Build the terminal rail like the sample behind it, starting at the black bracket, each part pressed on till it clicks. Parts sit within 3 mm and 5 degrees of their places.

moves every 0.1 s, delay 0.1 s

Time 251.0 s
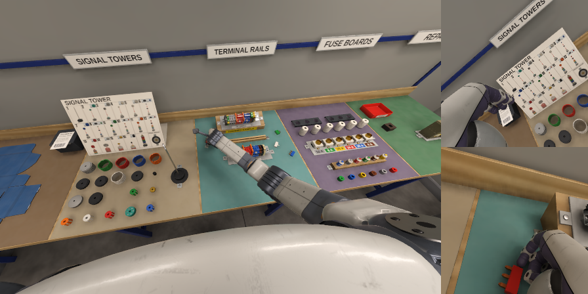C554 R483675387467594509520498598022t517521606i517571607m506544574r490540566l479539560e548617297 L364544295500600500514500401096t515512623i521394624m504394625r487393622l472396602e361553214 E491554

Rt500502500i500495500
Rt500501500i500498500
Rt499500499m500500499r500500499l500500499
Rt499503499i500497499m500500497r500500497l500500497
Rl501500497
Rt500503500i501496499m500500497r500500497
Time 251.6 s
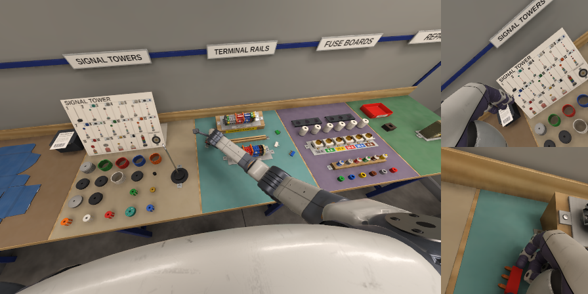C554 R483675387467594509520498598020t517522606i517569608m506544572r490540564l478539558e548617296 L364544295500600500514500401096t515512623i521394624m504394625r487393622l472396602e361553214 E491554

Rm500500497r500500497l501501497
Rt500503499i501495498m500500497
Rt500504499m500500497r500500497l500500498
Rm500500497r500500497l500500498
R500500501m500500497l500500498
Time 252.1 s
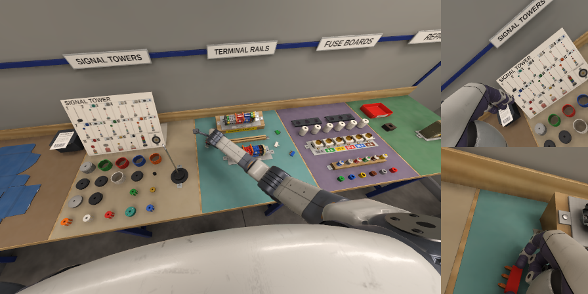C554 R483675387467594509520498598019t517523607i517569608m506544567r490540560l479540554e548617297 L364544295500600500514500401096t515512623i521394624m504394625r487393622l472396602e361553214 E491554

R500493501m500500497r500501497l500501498
R500484500500499500500t499502499m500500497l500501498
R502478499500495497500t499501499i500497499m500501499r500502499l500501499e512496506
R506476498499491492500m500501501r500501501l500500501
R508479496499488490500m500500503r500500502l501500502
